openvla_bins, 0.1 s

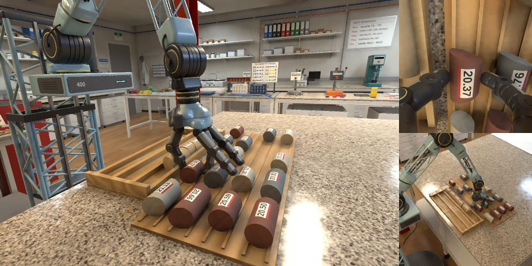R -17 89 618, 7 97 24, 90 5 -43, 43, tips 0 -34 176, 30 125 157, 0 32 179, -30 123 158. Base. Camera 301, -3 -96 -27

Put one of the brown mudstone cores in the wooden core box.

128 128 128 128 128 128 46 128 136 127 128 126 130 128 116 124 128 125 130 128 128 128
